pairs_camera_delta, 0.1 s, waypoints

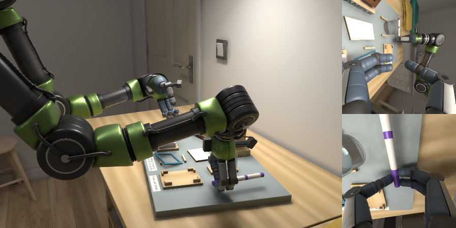R 123 181 807, 2 95 30, 22 29 -93, 7, tips 0 -18 129, 12 6 130, -12 7 130. L 10 -14 997, 42 63 -65, 0 -71 -70, 21, tips 0 20 130, 12 -19 131, -12 -19 131. Base. Camera 1310, -2 -95 -30

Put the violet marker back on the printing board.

R: position x=+2 y=+16 z=+6 rotation rx=+0.1 ry=+3.5 rz=+1.5 grip=-7 thumb thumb_x=+0 thumb_y=+8 thumb_z=-4 index index_x=+0 index_y=-8 index_z=-4 middle middle_x=+0 middle_y=-4 middle_z=-3 | L: position x=+0 y=+0 z=+0 grip=-1 thumb thumb_x=+0 thumb_y=+0 thumb_z=+0 index index_x=+0 index_y=+1 index_z=+0 middle middle_x=+0 middle_y=+1 middle_z=+0
